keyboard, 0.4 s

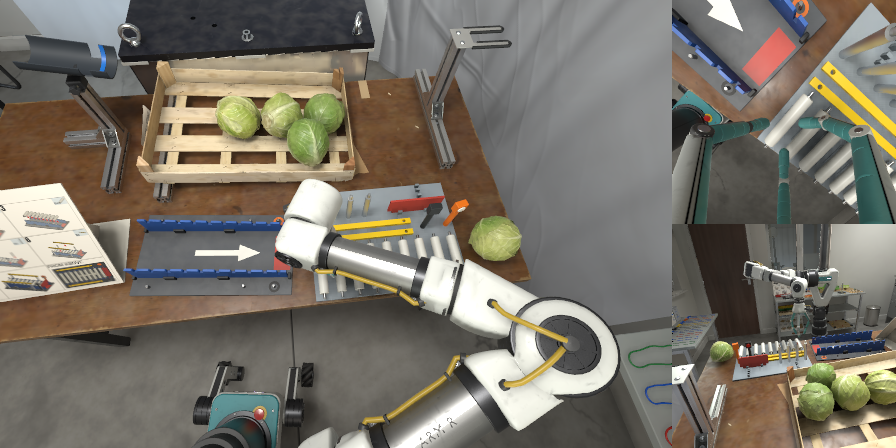R -22 768 245, 0 100 -1, 96 1 28, 47, tips 0 -29 199, 26 15 200, -26 15 199. Base. Camera 868, 3 91 41, 100 -3 0

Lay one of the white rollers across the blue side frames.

> d8 f32 e6 x1
